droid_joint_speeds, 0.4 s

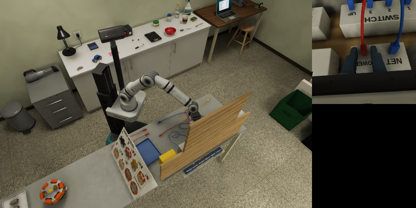R joints 9 33 84 -32 34 53, 753 -180 206, 46 -38 -81, 64 77 0, 25. Torso joints 420. Base. Camera 675 -973 1481, -21 59 -78, 95 33 -1

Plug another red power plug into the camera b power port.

[-0.08, -0.19, 0.19, -0.03, 0.07, 0.07, 0.41, 0.000, 0.000, 0.000, 0.000]
